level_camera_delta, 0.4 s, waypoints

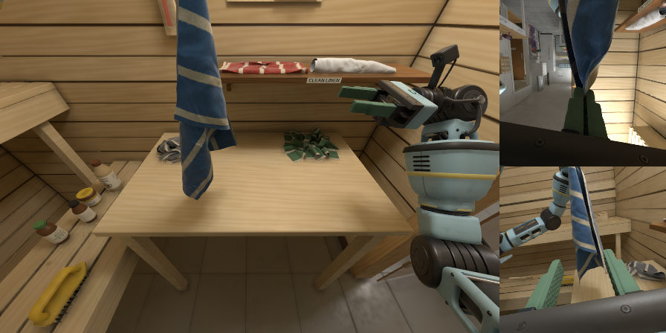R 202 121 335, -100 -9 1, 2 -9 100, 53. L -95 -104 332, 97 24 6, 0 -22 98, 2. Base. Head 0 42. Camera 1262, 0 67 74, 100 0 0

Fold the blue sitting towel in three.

R478513500496499507502 L500500500500500500498 B500500500 E499500
